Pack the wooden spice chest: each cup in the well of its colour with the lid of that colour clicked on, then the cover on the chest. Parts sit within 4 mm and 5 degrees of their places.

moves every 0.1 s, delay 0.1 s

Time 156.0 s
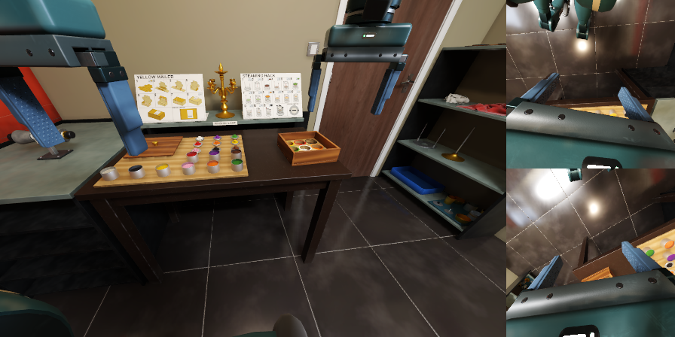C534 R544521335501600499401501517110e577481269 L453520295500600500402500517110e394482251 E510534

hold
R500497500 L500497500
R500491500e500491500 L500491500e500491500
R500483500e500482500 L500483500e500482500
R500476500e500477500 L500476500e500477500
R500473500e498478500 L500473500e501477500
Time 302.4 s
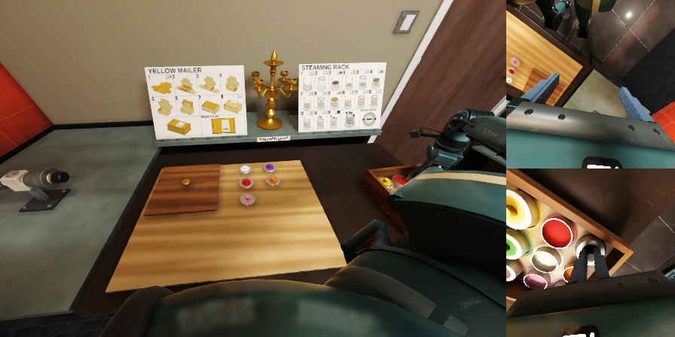C542 R649606358500600500558500582014e619539291 L420516250500600500413500450110e404478178 E470542

R500501500500500500518
hold
hold
hold
R500500500
R500495500
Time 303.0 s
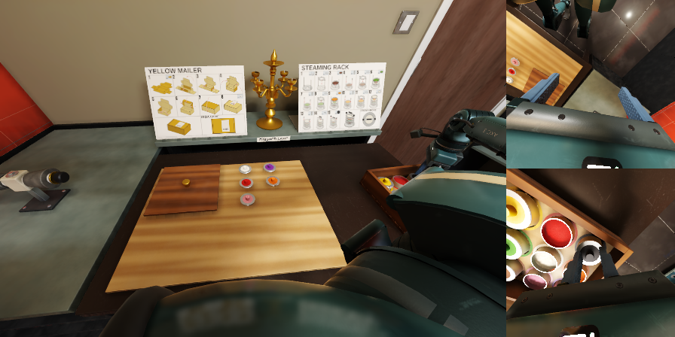C542 R649606359500600500558500582031e619539291 L420516250500600500413500450110e404478178 E470542

R499487500
R496477499
R492471500
R479474500
R463482500499501500500
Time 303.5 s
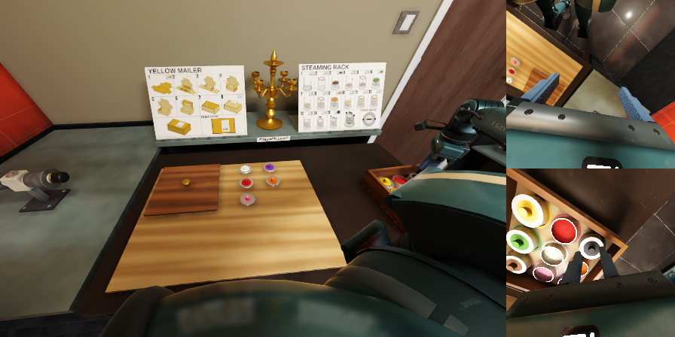C542 R647598359500600500558500582032e620538289 L420516250500600500413500450110e404478178 E470542

R448490501e503502488
R438496502500501500500e502504492
R433499502500501500500e501502496
R431501501e499499503
R430501501500502501500e497500510
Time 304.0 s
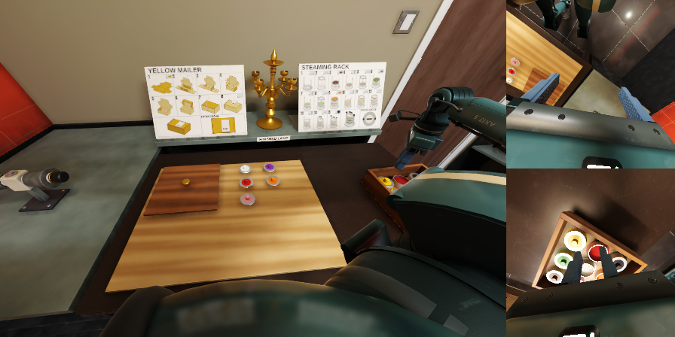C542 R620592359501600500559500581032e622538284 L420516250500600500413500450110e404478178 E470542

R431501502
R432500502
R431500502499501501500
R431500501
R431500501500502500500
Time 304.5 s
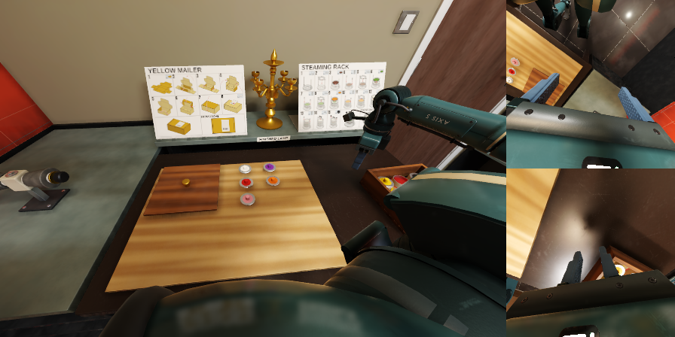C542 R584592359500600500561500579032e618537293 L420516250500600500413500450110e404478178 E470542

R432500501
R432500502
R432501502500501501500e470499540
R432501501500502501500e465496540 Le499499500
R435505501
